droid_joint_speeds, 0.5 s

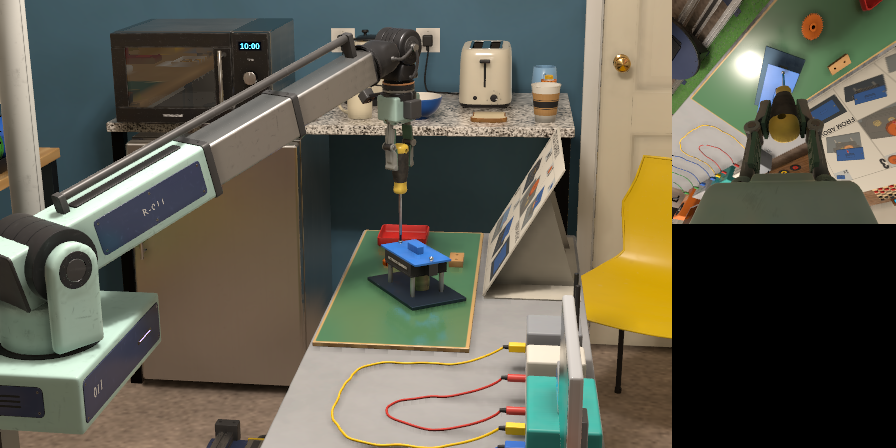R joints -56 105 194 194 0 -104 92, 503 685 265, 1 2 -100, 59 81 2, 32. Torso joints 580. Base. Camera 763 -1479 779, -17 94 -28, 98 17 -2

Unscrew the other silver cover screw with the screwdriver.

[0.01, 0.00, 0.002, 0.002, 0.02, -0.02, -2.23, 1.00, 0.000, 0.000, 0.000, 0.000]
